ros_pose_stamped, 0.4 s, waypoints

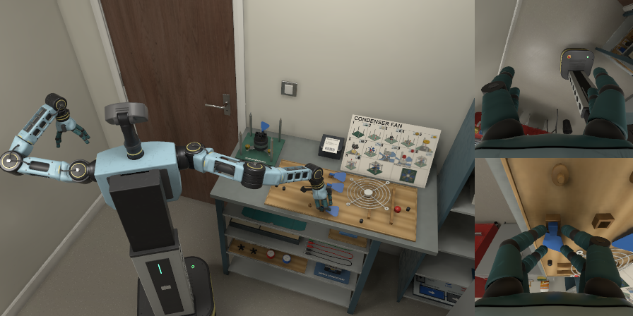R -76 -812 46, -18 -33 -93, 87 -50 1, 21, tips 19 -18 131, 19 19 131, -19 18 131, -19 -18 131. L 338 321 314, 0 0 -100, 0 -100 0, 112, tips 19 66 131, 19 -66 131, -19 -66 131, -19 66 131. Base. Camera -1145 -244 1457, 72 -10 -69, -18 -98 -4
right_pose: {position: {x: -0.0763, y: -0.8121, z: 0.0456}, orientation: {x: 0.850, y: 0.491, z: -0.163, w: 0.099}}
right_gripper: {position: 0.0205}
right_thumb: {thumb_x: 0.0188, thumb_y: -0.0181, thumb_z: 0.1312}
right_index: {index_x: 0.0186, index_y: 0.0186, index_z: 0.1313}
right_middle: {middle_x: -0.0186, middle_y: 0.0184, middle_z: 0.1312}
right_ring: {ring_x: -0.0186, ring_y: -0.0182, ring_z: 0.1311}
left_pose: {position: {x: 0.3382, y: 0.3208, z: 0.3140}, orientation: {x: -1.000, y: 0.000, z: 0.000, w: 0.000}}
left_gripper: {position: 0.1117}
left_thumb: {thumb_x: 0.0186, thumb_y: 0.0661, thumb_z: 0.1311}
left_index: {index_x: 0.0186, index_y: -0.0661, index_z: 0.1310}
left_middle: {middle_x: -0.0186, middle_y: -0.0661, middle_z: 0.1310}
left_ring: {ring_x: -0.0186, ring_y: 0.0661, ring_z: 0.1310}
base: {forward: 0.0000, left: 0.0000, turn_left: 0.000}

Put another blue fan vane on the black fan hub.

right_pose: {position: {x: -0.0768, y: -0.8115, z: 0.0404}, orientation: {x: 0.850, y: 0.491, z: -0.164, w: 0.098}}
right_gripper: {position: 0.0152}
right_thumb: {thumb_x: 0.0188, thumb_y: -0.0131, thumb_z: 0.1312}
right_index: {index_x: 0.0186, index_y: 0.0136, index_z: 0.1313}
right_middle: {middle_x: -0.0186, middle_y: 0.0134, middle_z: 0.1312}
right_ring: {ring_x: -0.0186, ring_y: -0.0132, ring_z: 0.1311}
left_pose: {position: {x: 0.3380, y: 0.3208, z: 0.3141}, orientation: {x: -1.000, y: 0.000, z: 0.001, w: 0.000}}
base: {forward: 0.0001, left: 0.0000, turn_left: 0.000}
